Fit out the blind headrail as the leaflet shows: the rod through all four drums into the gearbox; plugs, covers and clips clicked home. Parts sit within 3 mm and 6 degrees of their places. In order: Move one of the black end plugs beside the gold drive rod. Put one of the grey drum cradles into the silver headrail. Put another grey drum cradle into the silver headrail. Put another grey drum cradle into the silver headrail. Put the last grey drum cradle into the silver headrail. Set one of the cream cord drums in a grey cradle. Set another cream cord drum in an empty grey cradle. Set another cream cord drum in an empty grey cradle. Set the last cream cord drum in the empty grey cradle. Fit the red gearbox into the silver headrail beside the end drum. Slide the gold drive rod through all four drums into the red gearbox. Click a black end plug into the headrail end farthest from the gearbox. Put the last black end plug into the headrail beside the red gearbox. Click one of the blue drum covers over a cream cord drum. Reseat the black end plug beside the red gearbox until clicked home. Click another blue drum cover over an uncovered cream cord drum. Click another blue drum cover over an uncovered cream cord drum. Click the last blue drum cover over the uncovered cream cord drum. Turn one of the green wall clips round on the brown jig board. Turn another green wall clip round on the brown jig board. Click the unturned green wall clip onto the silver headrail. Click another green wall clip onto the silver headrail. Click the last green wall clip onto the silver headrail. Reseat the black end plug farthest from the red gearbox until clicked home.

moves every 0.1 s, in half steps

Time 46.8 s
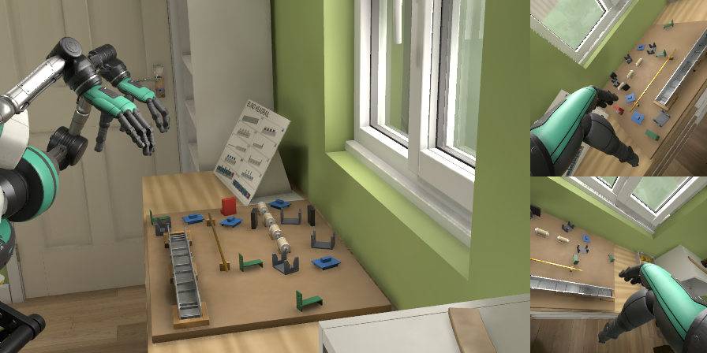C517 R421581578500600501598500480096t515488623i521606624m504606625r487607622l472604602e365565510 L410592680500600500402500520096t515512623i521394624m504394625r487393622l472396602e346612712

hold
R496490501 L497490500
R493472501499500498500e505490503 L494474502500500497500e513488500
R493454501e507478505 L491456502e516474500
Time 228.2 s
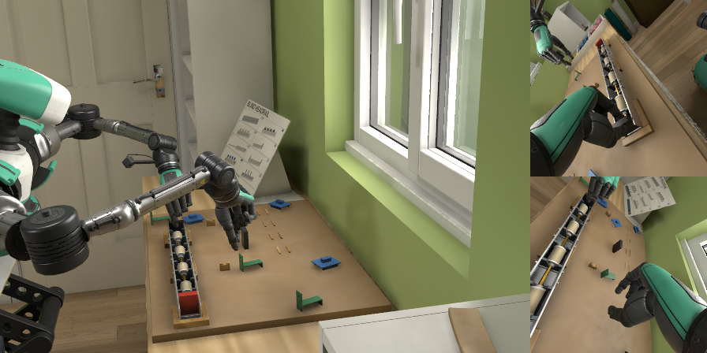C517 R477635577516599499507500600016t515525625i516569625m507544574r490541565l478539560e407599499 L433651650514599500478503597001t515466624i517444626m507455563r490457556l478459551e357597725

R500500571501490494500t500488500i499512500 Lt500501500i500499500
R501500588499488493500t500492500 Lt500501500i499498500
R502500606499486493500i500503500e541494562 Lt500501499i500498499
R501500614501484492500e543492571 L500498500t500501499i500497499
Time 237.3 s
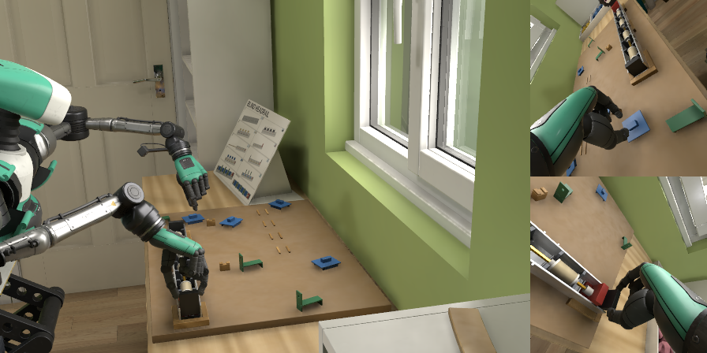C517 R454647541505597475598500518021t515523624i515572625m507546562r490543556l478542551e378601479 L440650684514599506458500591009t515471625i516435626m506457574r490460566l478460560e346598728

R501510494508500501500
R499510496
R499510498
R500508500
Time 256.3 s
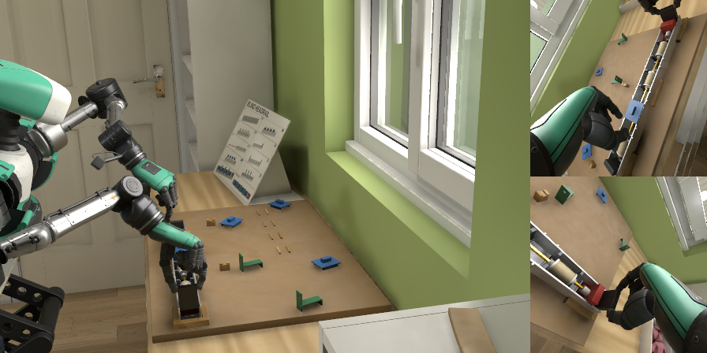C517 R453643541506596471598500520021t515522624i515571625m507545563r490543556l478542551e379600479 L430634618506599514409500541009t515471624i515436626m507457574r490460566l479461559e381576705

R500476500
R501478502
R504488502499502508500
R507496502497504515500
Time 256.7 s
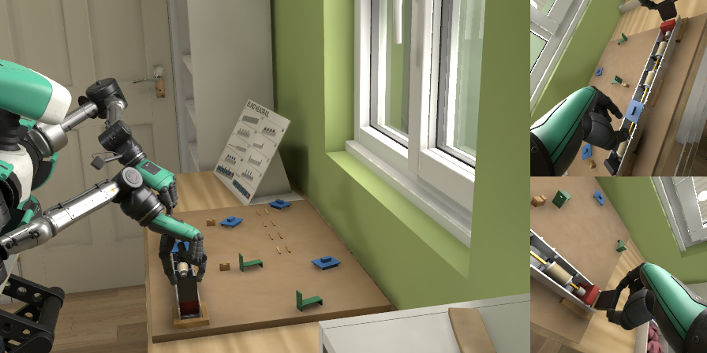C517 R454640541504596471598502520021t515522624i515571625m507545563r490543556l478542551e380599480 L430634618506599514409500541009t515471624i515436626m507457574r490460566l479461559e381576705

hold
R501500502500502503500
R499500498500502500500
Rt499512497
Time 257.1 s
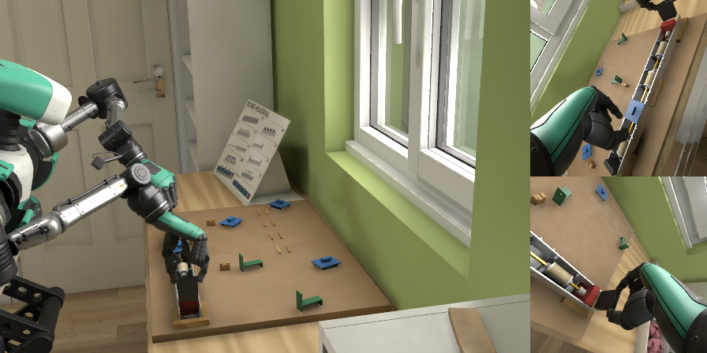C517 R454640542499595470598507518021t515522624i515571625m507545563r490543556l478542551e383599481 L430634618506599514409500541009t515471624i515436626m507457574r490460566l479461559e381576705

hold
R500502500500498500500
R500504500500496503500
R500508500
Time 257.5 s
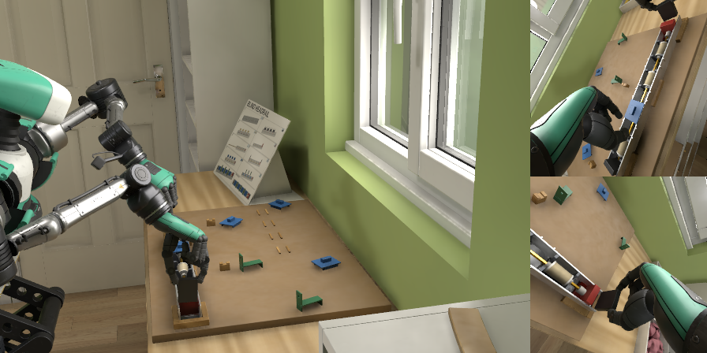C517 R454640541498595470598508519021t514522624i515571625m507545563r490543556l478542551e383599481 L430634618506599514409500541009t515471624i515436626m507457574r490460566l479461559e381576705

R500510500
R500508500t502512498
R503504500
R503502500
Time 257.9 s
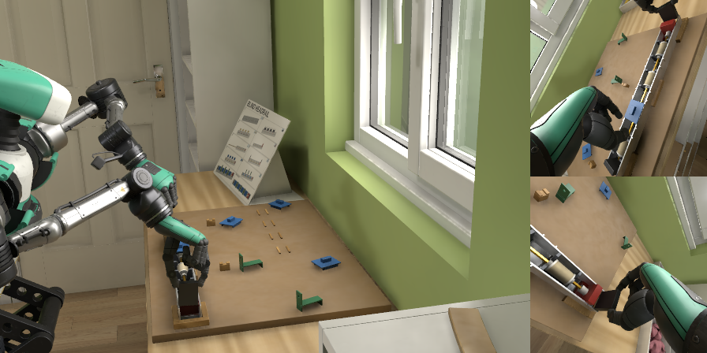C517 R455642541498595470598508520021t514522624i515571625m507545563r490543556l478542551e383599481 L430634618506599514409500541009t515471624i515436626m507457574r490460566l479461559e381576705

R500504500
R497508500500500497500
R496510498502500493500
R494512499501500492500
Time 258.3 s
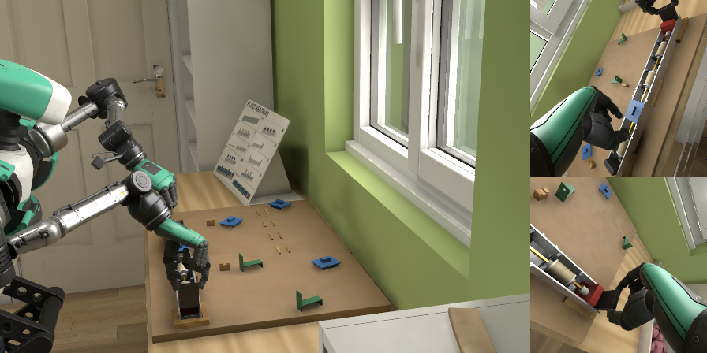C517 R455644541500595470598506519021t514522624i515571625m507545563r490543556l478542551e382600480 L430634618506599514409500541009t515471624i515436626m507457574r490460566l479461559e381576705

R493510501503500490500
R494508499
R498510497506500498500
R499510496508500501500
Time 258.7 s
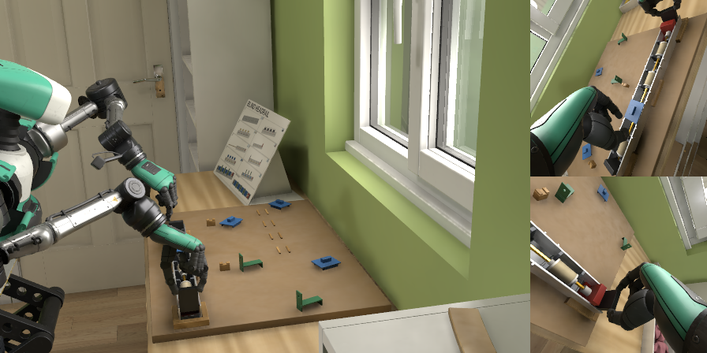C517 R454646541504596472598501520021t515522624i515571625m507545563r490543556l478542551e379601479 L430634618506599514409500541009t515471624i515436626m507457574r490460566l479461559e381576705

R499510496508500501500
R499510496508500501500
R499512496508500501500
R499510496
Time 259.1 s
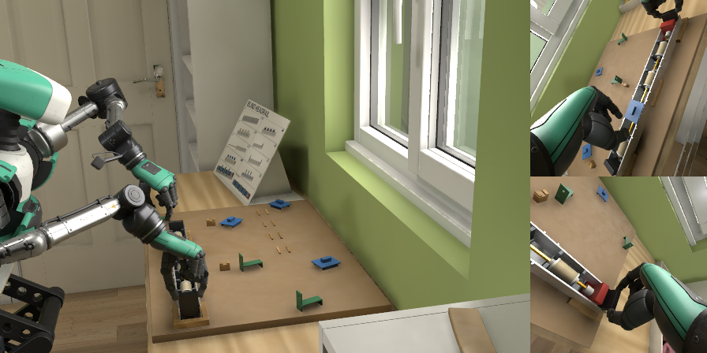C517 R454648541504598479598501519021t515522624i515571625m507545563r490543556l478542551e376601478 L430634618506599514409500541009t515471624i515436626m507457574r490460566l479461559e381576705

R500510497
R499510498501500502500
R499506498
R500504500497500500500
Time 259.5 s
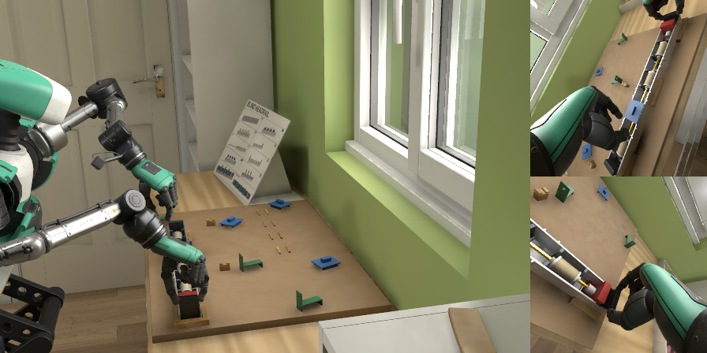C517 R454650540503598480598501519021t515522624i515571625m507545563r490543556l478542551e375602478 L430634618506599514409500541009t515471624i515436626m507457574r490460566l479461559e381576705

R498504504492500499500
R497504510489500499500
R497504510488500497500
hold
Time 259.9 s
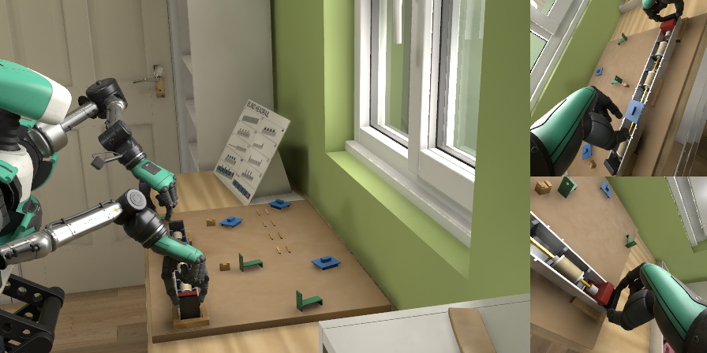C517 R454651541504596473598501519021t515522624i515571625m507545563r490543556l478542551e379601479 L430634618506599514409500541009t515471624i515436626m507457574r490460566l479461559e381576705

R498502501
hold
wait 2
Rt502515497i502484496l500500501
R500506500498500501500t503527492i504474491m500500501r500500501
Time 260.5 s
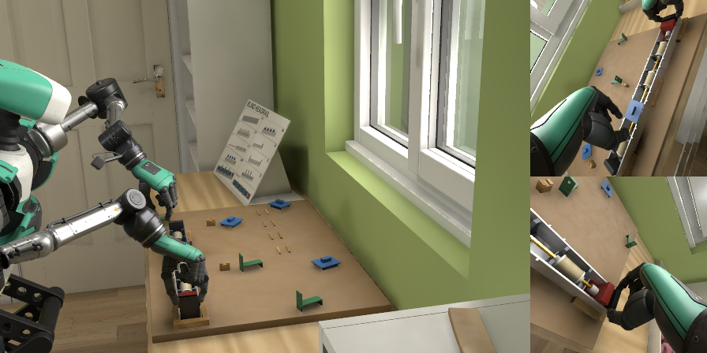C517 R454651542505596472598501519021t515522624i515571625m507545563r490543556l478542551e379601479 L430634618506599514409500541009t515471624i515436626m507457574r490460566l479461559e381576705

R500514500t504535487i505466486
R499524498t504536487m500501500
R497530500t505536487i504465486m500500499r500500499
R497536500t504535487
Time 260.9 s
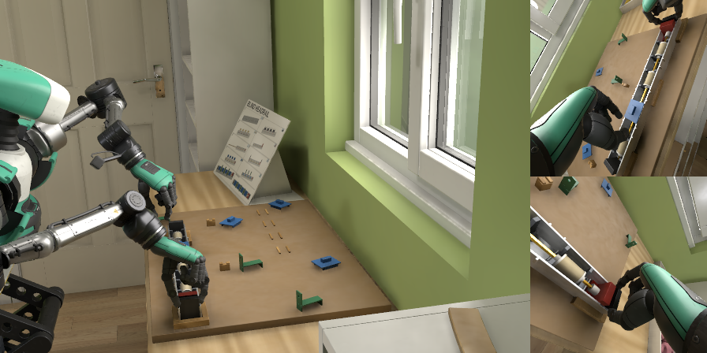C517 R454652542506596471598500519019t513523624i518570625m507545563r490543557l478542551e380602480 L429633618507599514409500541009t515471624i515436626m507457574r490460566l479461559e381576705

R498534497500498503500
R499530496
R498514494 L503500498
R498498494
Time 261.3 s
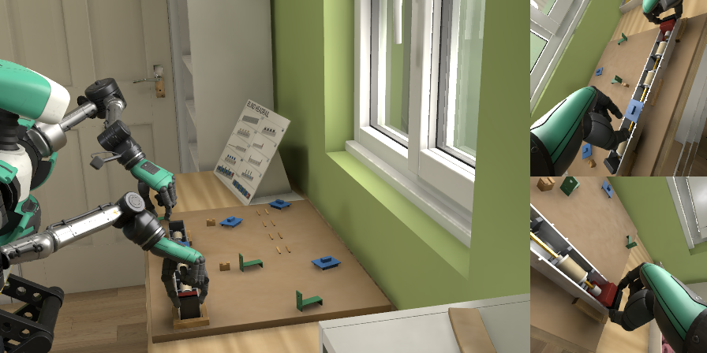C517 R454652542507595471598499520019t512523624i516570625m507545563r490543556l478542551e380602479 L429634619506599514409500541009t515471624i515436626m507457574r490460566l479461559e381576705

R499492496
R499490498
hold
hold
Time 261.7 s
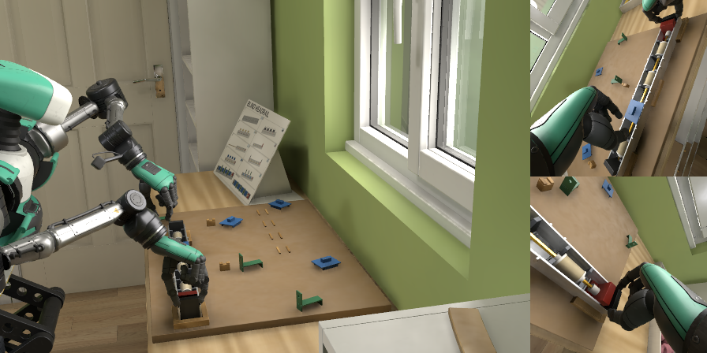C517 R454651542505596471598501520020t514523624i517570625m507545563r490543556l478542551e379602479 L430634618506599514409500541009t515471624i515436626m507457574r490460566l479461559e381576705

hold
hold
hold
R499498498t501519496i501481495 L506500511500512500500t500505500i500494500
R499502498t499500500i500499500 L513500523500526500500
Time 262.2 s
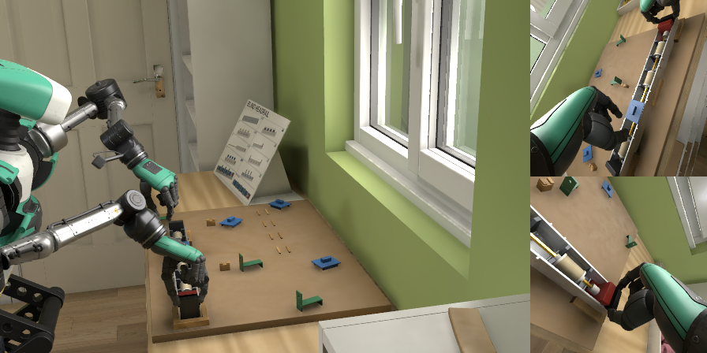C517 R454651541505596471598501520020t514522624i516570625m507545563r490543556l478542551e379602479 L431634620507599514411500546013t515473624i515433626m507457574r490460566l479461559e380577706

Rt500499500i500501500 L521500537500538500500
Rt500499500i500501500 L529500546499548498500t500502500
R500500500t500498500i500501500 L534500552499556498500
R500496500t500498500i500502500 L539500559499562498500
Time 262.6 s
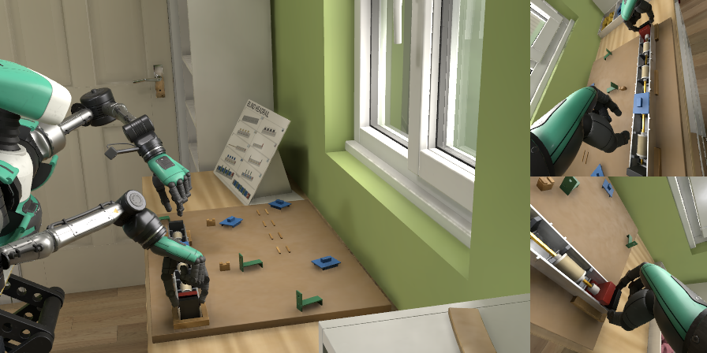C517 R454652541505596471598501520024t513520624i516573626m507545563r490543556l478542551e379602479 L437633629511599510433500575017t515476624i515430626m507457574r490460566l479461559e373584715

R500480500t501494500i500506500m500499504r500500503l501498502 L540500563499564498500
R500462500t501495500i499506500m500498507r500499504l500499503 L540500563499566498500
R500458500501500502500t501497500i499503500m500498507r500498507l501498505 L540500563500566500500e508530501
R502458499503500500500i499500500m500500506 L541502562502566499500e523524490
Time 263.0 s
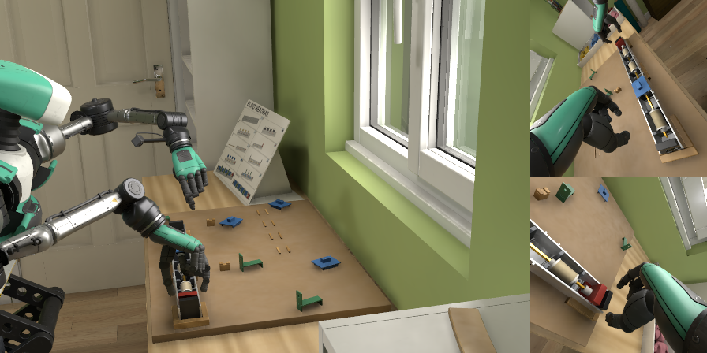C517 R454645541505596472598501520030t514515624i515579626m507542570r490541562l478540556e379601479 L446634642514599503475500597017t515476624i515430626m507457574r490460566l479461559e370592718

R508452494506500501500m500501504r500500503l500500502 L540506560502566499500e532522482
R516444488508500501500m500501503r500500502l500500502 L539510559500566500500e540518473
R528458481514500502500r500500502 L539524559500564500500
R539474475517500502500l501499502 L538536554502562499500
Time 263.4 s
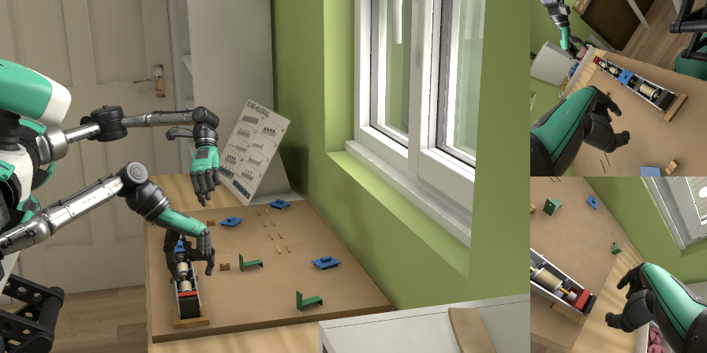C517 R458635539504598479598500520031t514515624i515578626m507544574r490541565l478539558e378600479 L454637655514599496521501598017t515476624i515430626m507457574r490460566l479461559e379596713

R537490476514500502500r500500502l501500502 L529552543502554499500
R526496482508500501500 L520560532502542499500
R513500490506500501500 L512556519502528499500
L503542508503516500500
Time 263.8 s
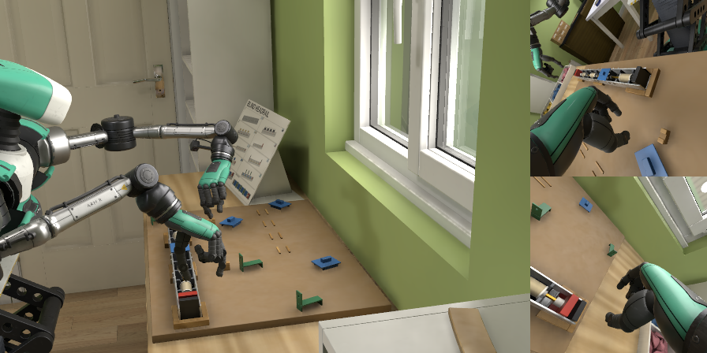C517 R463635536503599485598500520031t514515624i515578626m507544574r490541566l479539560e378600479 L458648660513599492547501588017t515476624i515430626m507457574r490460566l479461559e387602706

L501522502
L500508500502502499500
R500500500
hold
hold
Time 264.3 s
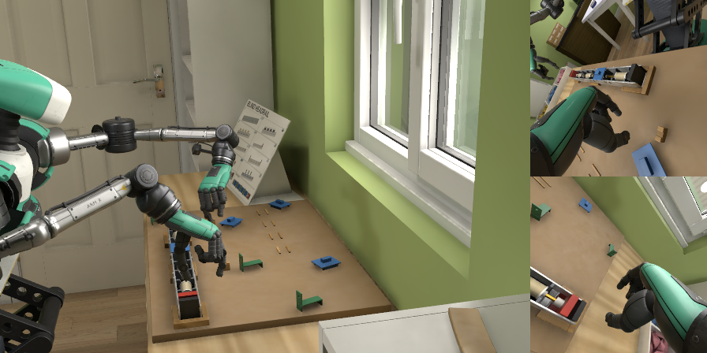C517 R463635536503599486598500520031t514515624i515578626m507544574r490541566l479539560e377600479 L458650660513599492549500587017t515476624i515430626m507457574r490460566l479461559e387603705

hold
R498500501
hold
hold
R500500500
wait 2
B502502500
B509508501
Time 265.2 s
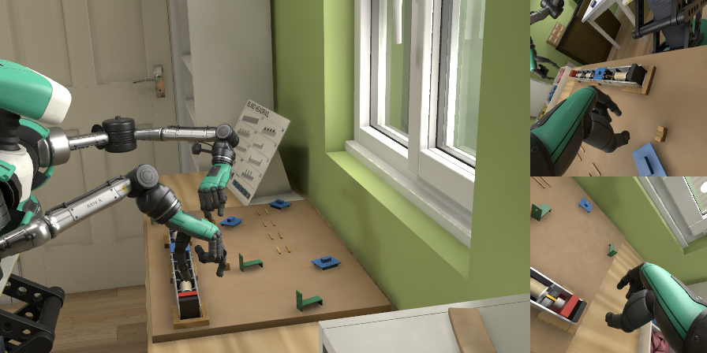C517 R463635536503599486598500520031t514515624i515578626m507544574r490541566l479539560e378600479 L458650660513599493549500587017t515476624i515430626m507457574r490460566l479461559e388603705

B518515502
B524521503
B525522504
B522520503
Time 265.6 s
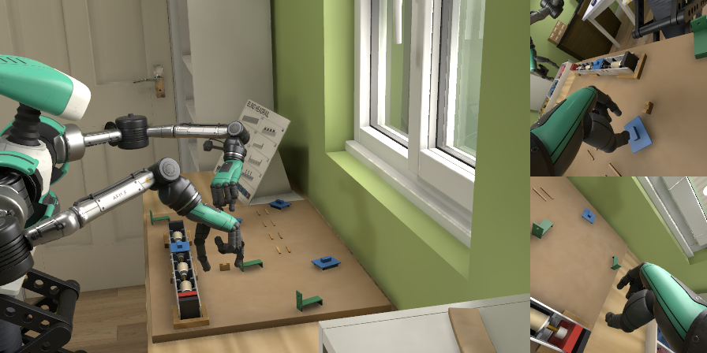C517 R473635549503599485598500521031t514515624i515578626m507544574r490541566l479539560e386600489 L466651673513599492548501588017t515476624i515430626m507457574r490460566l479461559e394603715

B515513502
hold
hold
hold
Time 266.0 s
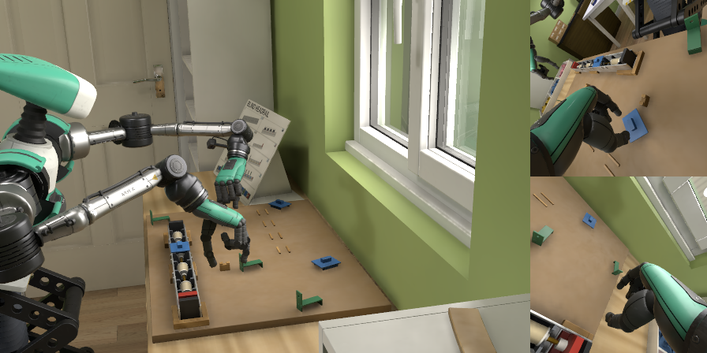C517 R474635551503599486598500521031t514515624i515578626m507544574r490541566l479539560e389600493 L468650675513599493548500588017t515476624i515430626m507457574r490460566l479461559e397603719

hold
hold
L501506504
R499498498 L498508504
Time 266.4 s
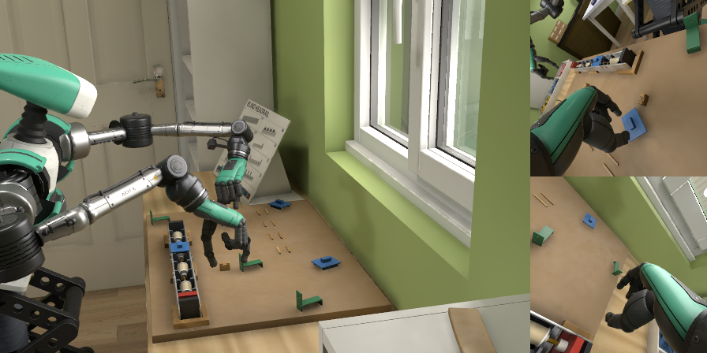C517 R474635551503599485598500521031t514515624i515578626m507544574r490541566l479539560e390600493 L468651676513599492548500588017t515476624i515430626m507457574r490460566l479461559e397604719

L497516502
L498524501
L500528500
L500524500
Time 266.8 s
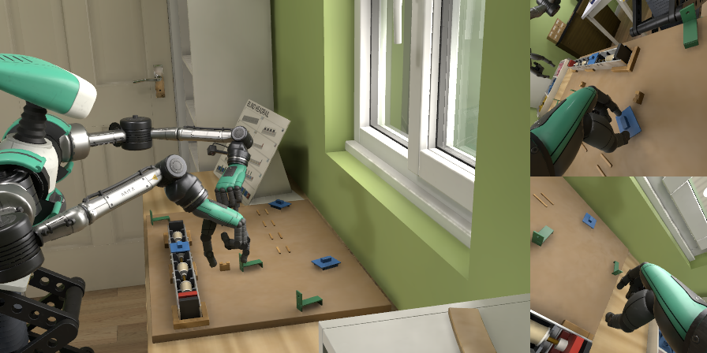C517 R474635551503599486598500521031t514515624i515578626m507544574r490541566l479539560e389600493 L468656676513599492548500588017t515476624i515430626m507457574r490460566l479461559e396606719

L500516500
L500510500
hold
hold
hold
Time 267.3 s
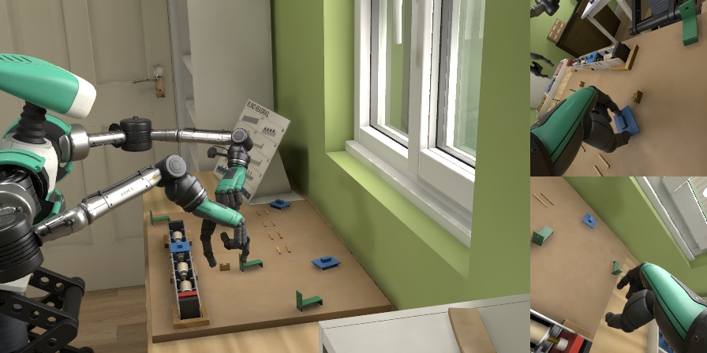C517 R474635551503599486598500521031t514515624i515578626m507544574r490541566l479539560e389600493 L468657676513599492548501588017t515476624i515431625m507457574r490460566l479461559e396607719

hold
hold
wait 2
R518500516500498500500t501501500i500498500 Lt501499500i500501500
R537500534503494500500t501505500i500495500 Lt500495500i500505500
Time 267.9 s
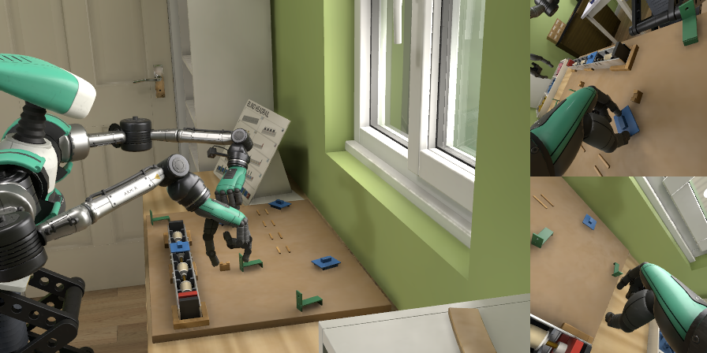C517 R476635553503599486598500522030t515516624i515577626m507544574r490541566l479539560e391600493 L468657676513599492548501588017t515476624i515431625m507457574r490460566l479461559e396607719

R558500554504492502500i500495500 Lt500498500
R570500567506490501500t500505500i500494500 Lt500499500i500505500
R584500577506488501500t500504500 Li500507500
R591498583506486501500t500504500e585484566 Li501507500
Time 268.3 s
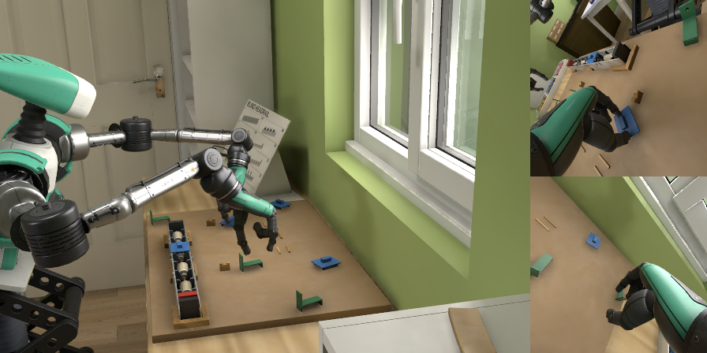C517 R492635567502599490595501530020t515522624i515571626m507544574r490541566l479539560e407598502 L468657676513599492548501588016t515476625i515433626m507457574r490460566l479461559e396607719

R595498588507486502500i500496499r500500499 Lt501497499i501503499
R596498590507486499500t500507499i501492498m500500498r500500498l500500498 Lt501492499i501507498m500500499r500500499
R596502590507486499500t500501500i499500500m499500501r500499500l500499500 Lt501491498i502510497m500500497r500500497l500499498
R595502588507488499500i500503501l500500501 Lt501491498i502511497l501500497
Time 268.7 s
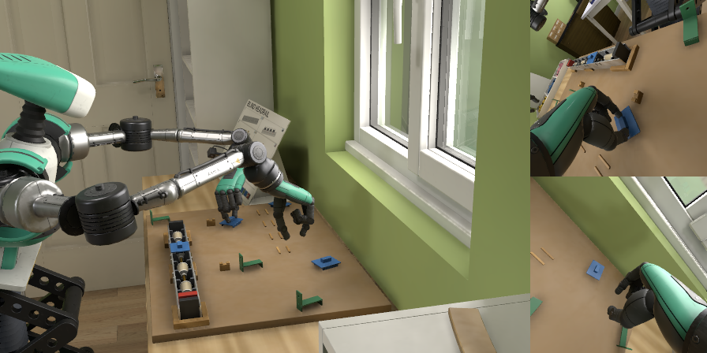C517 R512635586501600495592501539014t515526624i515567625m506543573r490540566l479539559e424596520 L468657675513599492548501588010t515471624i515435625m507457573r490460564l479461558e396606719

R593516585506488501500r500500501l500500501 Lt501491498i502512497m500500497r500500497l501499497
R585534578506488501500 Lt500491498i501513497m500500497r500500497l501499498
R564554559504490499500 Lt501490497i502514496m500500497r500500497l500500498
R541564536503494498500e517524558 L500502503t501489497m500500497r500500497l500500498
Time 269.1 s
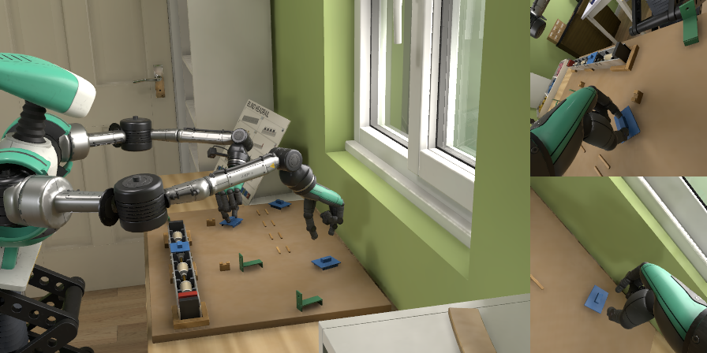C517 R527643600499600499588501547017t515524624i516570626m506544575r490540566l479539560e435600543 L468657675513599492548501588009t515470624i515436626m507456569r490460561l479460555e396606719

R522558515 L500494503i502515496m500500497r500500497l500500498
R511546504500498497500 L500482503
R503524500 L499462498t500491498i502512497m500500497r500499498l500499498
L497448490500496500500t500494499i501507498m500500497
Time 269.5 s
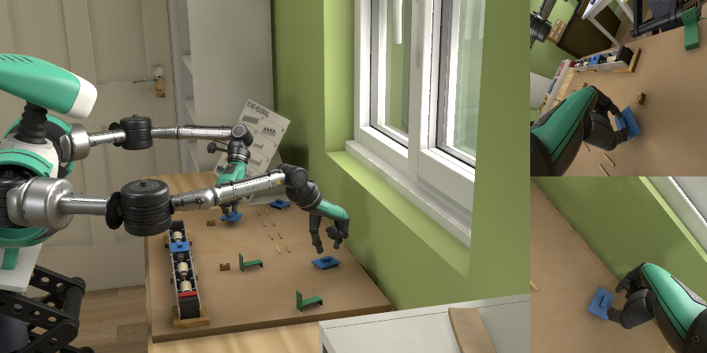C517 R529652602500600499588501548017t515524624i516570626m506544575r490540566l479539560e436604547 L468652676513599492547500588009t515471624i515437626m507456565r491460558l479460552e396605719

L493436472501492502500t500495499i501506498m500499498r499498499l500499499e497470502
L487434451501488502500m499499500e498466504
R500500500 L481446424501482502500r500499501l500500501e492474506
L475466400500476503500m500500501e497484502
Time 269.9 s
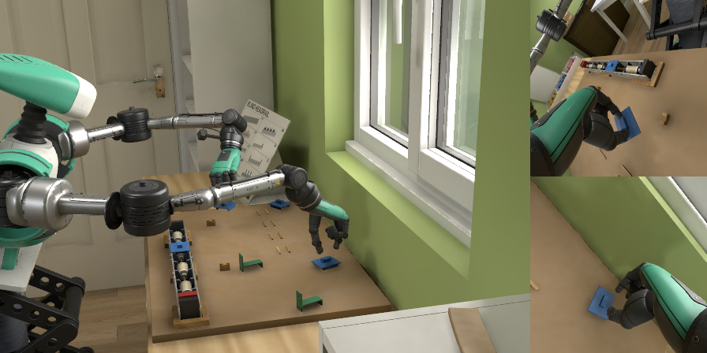C517 R529652602500600499588500548017t515524624i516570626m506544575r490540566l479539560e436604547 L465640663513599495537500593010t515472624i515437625m506455565r490458558l478459552e395600720

L472482387500476503500t501493499r500500501e502488496
L470494384500474503500t501492498i501508498e508492491
L470498384500474503500t501491498i501509498m500500499r500499499l500500499e512490486
L471500385500474503500t501489497i502510497r500499498l500499499e518486478
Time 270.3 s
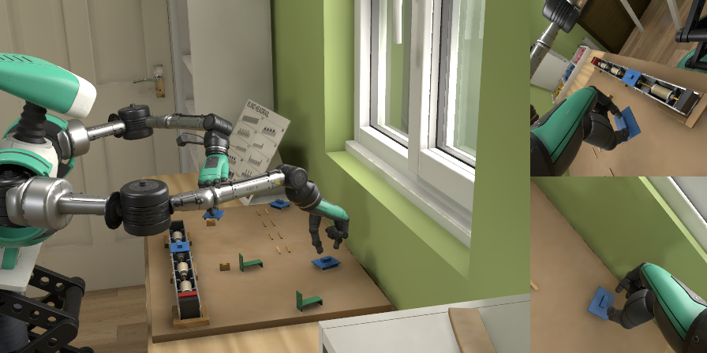C517 R529652602500600499588500548017t515524624i516570626m506544575r490540566l479539560e436603547 L458639639511599498520499598010t515471624i515437626m507456564r490458558l478459552e397597718

L470498384498474501500t501489497i502512497m500499498e522484473
L470500384498474501500t501487497i502513496l500499499e527480463
L471498383498474501500e530472454
L471498383497476502500r500499499e531468445
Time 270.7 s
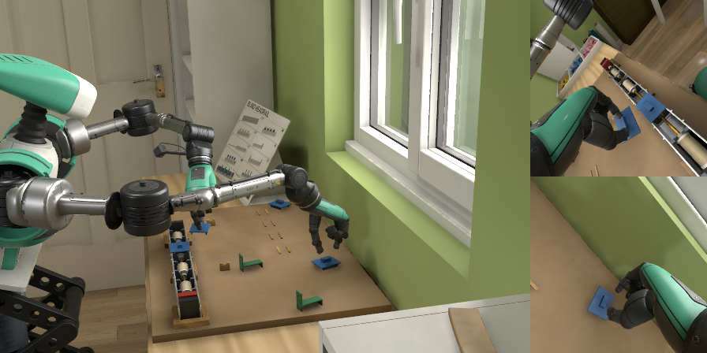C517 R529652602500600499588500548017t515524624i516570626m506544575r490540566l479539560e436604547 L452639615510600500501500600010t515471624i515437626m507455563r490457557l478458551e403592710

L470498384497476502500e530466438
L472502390500476503500e528464432
L477508406498478501500
L482518425498482501500
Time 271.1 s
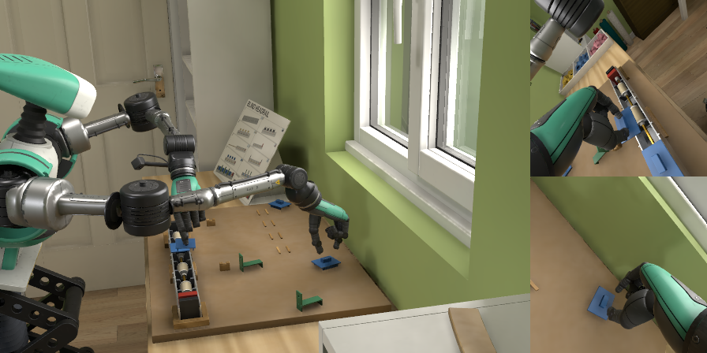C517 R529652602500600499588500548017t515524624i516570626m506544575r490540566l479539560e436604547 L446640594508600501484500599010t515471624i515437626m507455563r490456556l478458551e408585697

L488528453500488500500
L495532478
L498522494499498498500t501490497i502511497
Lt501494498i501507498
